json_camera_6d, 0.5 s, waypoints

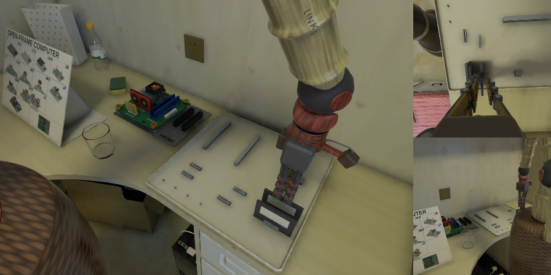R 186 124 591, -1 73 68, 59 -55 60, 19. Base. Camera 1379, 0 -73 -68
{"arm": {"position": [0.186, 0.124, 0.591], "rotation": [-0.809, -0.402, 0.429, 0.588, -0.546, 0.596], "gripper": 0.019}, "base": [0.000, 0.000, 0.000]}

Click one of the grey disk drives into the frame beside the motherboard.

{"arm": {"position": [0.187, 0.147, 0.610], "rotation": [-0.808, -0.403, 0.429, 0.589, -0.546, 0.596], "gripper": 0.019}, "base": [0.000, 0.000, 0.000]}
